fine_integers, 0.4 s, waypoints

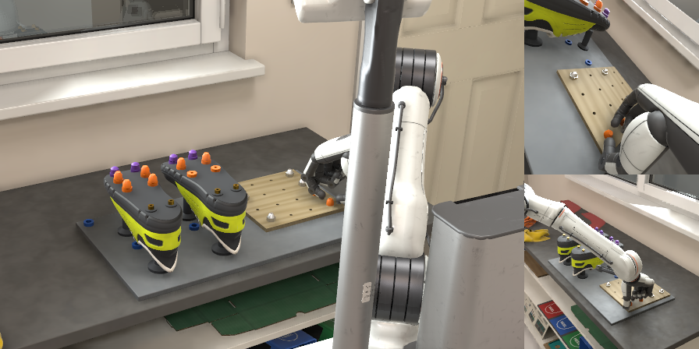R 633 -235 29, 0 1 -100, 82 57 1, 12, tips 24 43 154, 24 91 157, 9 62 105, -14 57 94, -30 55 85. Base. Camera -916 758 981, 80 -42 -44, -45 -89 4
63335,-23514,2932,-14526,-27827,-196,1203,2412,4300,15430,2444,9087,15681,895,6180,10496,-1368,5714,9363,-2999,5536,8469,0,0,0

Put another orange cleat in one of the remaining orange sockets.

63342,-23357,2315,-14549,-27868,-77,499,2412,4800,15430,2546,8566,15685,869,6223,10446,-1372,5720,9323,-3053,5608,8405,1,-1,0
